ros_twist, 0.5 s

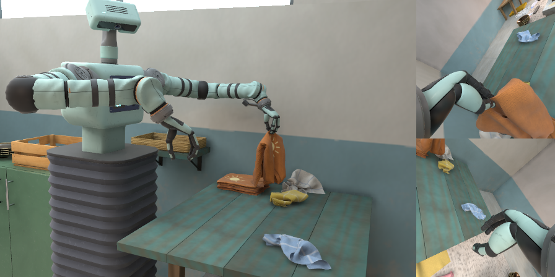R 460 -277 1101, 0 0 -100, 86 50 0, 31, tips 13 17 104, 18 61 105, 4 61 105. L 528 435 1086, 4 -1 -100, -92 38 -4, 0, tips 12 -28 104, 18 -39 105, 3 -39 106. Base. Camera 945 -1202 1324, -40 90 -16, 91 41 3

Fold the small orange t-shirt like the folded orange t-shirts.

right_twist: {linear: {x: 0.000, y: 0.000, z: 0.000}, angular: {x: 0.00, y: 0.00, z: 0.00}}
right_gripper: {position: 0.032}
right_thumb: {thumb_x: 0.000, thumb_y: 0.000, thumb_z: 0.000}
right_index: {index_x: 0.000, index_y: 0.000, index_z: 0.000}
right_middle: {middle_x: 0.000, middle_y: 0.000, middle_z: 0.000}
left_twist: {linear: {x: 0.009, y: 0.063, z: -0.004}, angular: {x: -0.02, y: -0.04, z: 0.43}}
left_gripper: {position: 0.000}
left_thumb: {thumb_x: 0.000, thumb_y: 0.000, thumb_z: 0.000}
left_index: {index_x: 0.000, index_y: 0.000, index_z: 0.000}
left_middle: {middle_x: 0.000, middle_y: 0.000, middle_z: 0.000}
cmd_vel: {linear: {x: 0.000, y: 0.000}, angular: {z: 0.000}}
